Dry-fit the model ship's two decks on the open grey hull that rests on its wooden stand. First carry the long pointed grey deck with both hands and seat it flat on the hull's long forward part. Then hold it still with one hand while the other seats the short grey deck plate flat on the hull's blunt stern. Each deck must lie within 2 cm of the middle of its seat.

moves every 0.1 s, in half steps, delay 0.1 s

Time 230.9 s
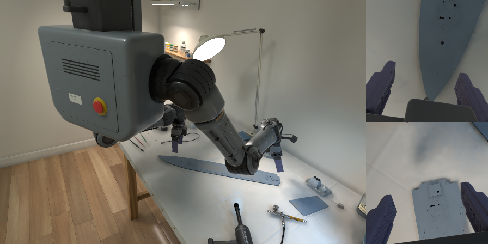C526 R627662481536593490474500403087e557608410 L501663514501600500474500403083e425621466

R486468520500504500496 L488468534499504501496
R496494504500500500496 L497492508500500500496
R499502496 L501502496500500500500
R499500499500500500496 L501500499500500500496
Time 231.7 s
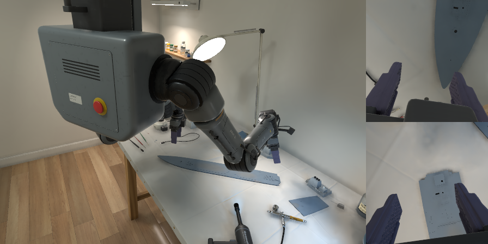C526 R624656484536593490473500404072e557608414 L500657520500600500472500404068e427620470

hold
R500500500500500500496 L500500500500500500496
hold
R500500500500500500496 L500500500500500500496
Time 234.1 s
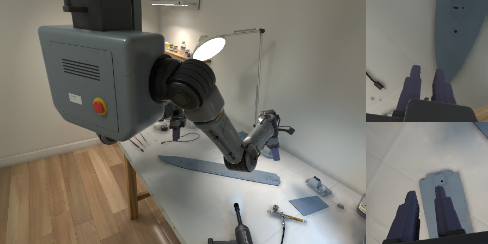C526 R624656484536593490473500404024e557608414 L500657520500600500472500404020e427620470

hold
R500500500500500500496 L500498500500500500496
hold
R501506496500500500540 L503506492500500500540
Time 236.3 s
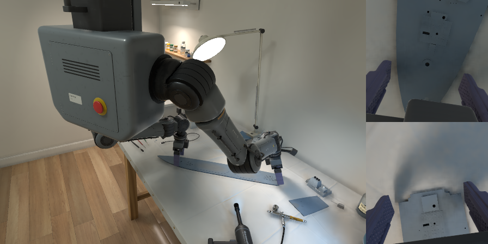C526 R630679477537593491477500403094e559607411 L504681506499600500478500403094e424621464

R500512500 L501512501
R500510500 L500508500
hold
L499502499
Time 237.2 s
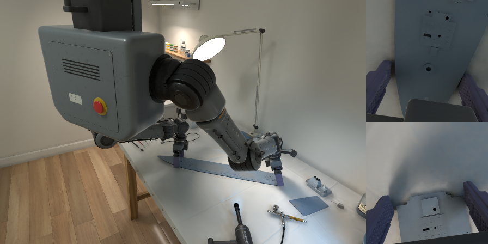C526 R630681477536593490477499403094e559606412 L504683506500600500478500403094e424621464

hold
R500504500
R500508500
R500508500
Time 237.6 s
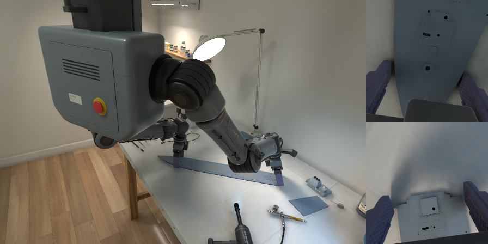C526 R630681476537593491477500403094e559607411 L504683506500600500478500403094e424622464

hold
R500502500
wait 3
L500502500
R501500501500500500496 L500504500500500500496
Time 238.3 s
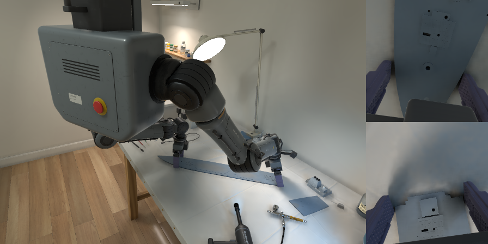C526 R630682476537593491477500403094e559607411 L504683506500600500478500403094e424621464

hold
hold
R500500500
hold
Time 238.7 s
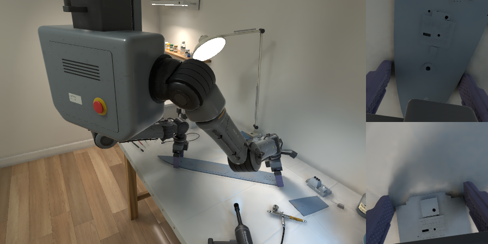C526 R631682477537593491477500403094e559607411 L504683506500600500478500403094e424621464

R500500500500500500496 L500502500500500500496
hold
L500502500500500500496
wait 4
R499490501 L500492500
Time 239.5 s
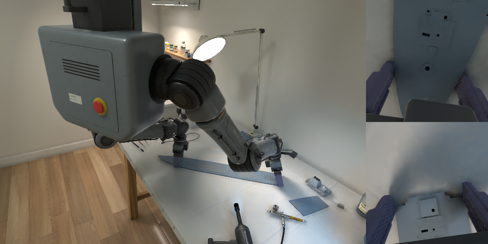C526 R631682477537593491477500403091e559607411 L504683506500600500478500403087e424621464

R499480501 L500480500
R499468501 L500466503500502500500
R497458503 L500458508
R494450508 L496450516
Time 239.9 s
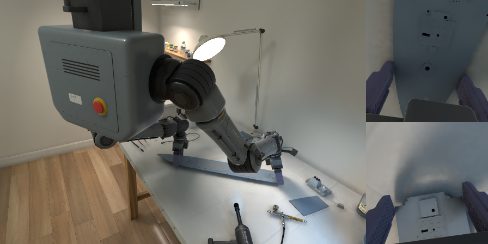C526 R630678477537593491477500403091e559607410 L504679506499600500478500402087e424622464

R489444514500502500500 L493442524499504499500
R484436521500502500500 L488436537499504499500
R479432527500504500500 L486432548500506500500
R474432534501506501500 L483432562500508500500
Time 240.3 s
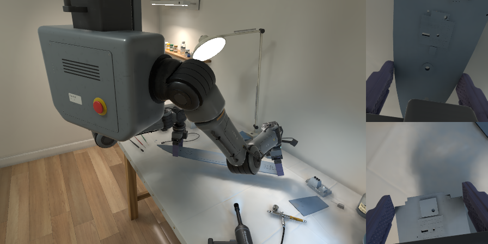C526 R628666479537592490475500403091e558608410 L502667511500600500476500403087e424621466

R469434539501506501500 L480432571500508500500
R464438544500508500500 L475438578500508500500
R460444545500508500500 L475442583500508500500
R459450546501508501500 L475448586499508501500
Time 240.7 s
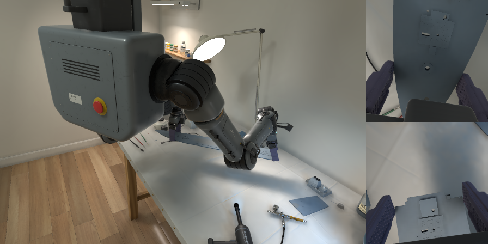C526 R621651488536592488470500405091e557607417 L497653526500600501470501405087e428619472

R459454549501508501500 L475452589499508501500
R457456551501508501500 L474456590499508499500
R456460552501508501500 L474458593499508499500
R453464552501508501500 L474462593500508500500
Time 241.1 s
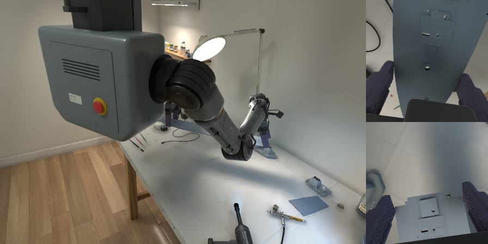C526 R612640498535593485463500407091e555604426 L492642546500600500463500407087e433614482

R453464552501508501500 L474464593500510500500
R453468552500508500500 L475468592500508500500
R454472551501508499500 L475470589500508500500
R462476544503506500500 L480474576500506500500
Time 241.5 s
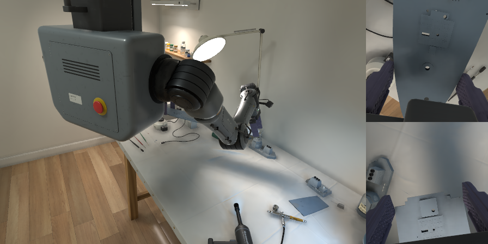C526 R602633509534592482456499410091e553599436 L485634566500600500456500410087e436605495

R471482534501504501500 L485482556500504500500
R484490518501502501500 L493492530
L499498510500500500500
hold
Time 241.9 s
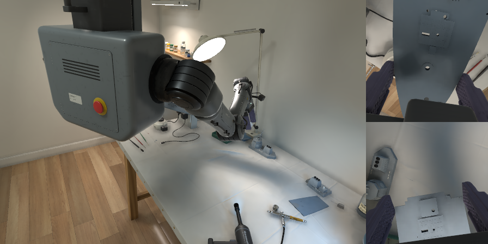C526 R596629517533593481452500413091e551595442 L482630579500600500452500412087e436598504

hold
hold
B499505499
B497514498
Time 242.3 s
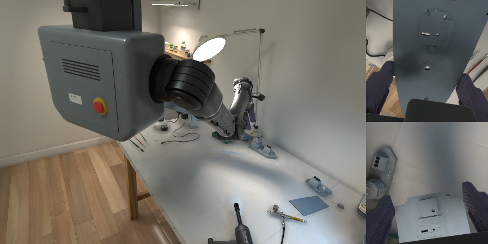C526 R596629516533593482451500413091e551595442 L482630579500600501452501413087e436598504

B494525496
B491534494
B489542492
B488550491
